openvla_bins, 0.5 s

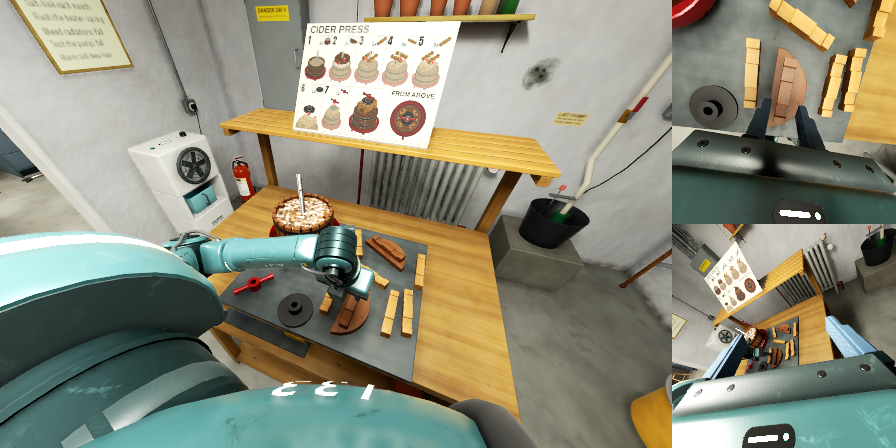R 365 89 -13, 4 -36 93, 90 41 12, 110. L 30 158 522, 14 56 81, 90 26 -34, 35. Base. Head 32 40. Camera 583, 0 -76 -65

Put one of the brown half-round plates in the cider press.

128 128 128 128 128 128 255 128 136 134 130 125 127 81 128 128 128 128 128
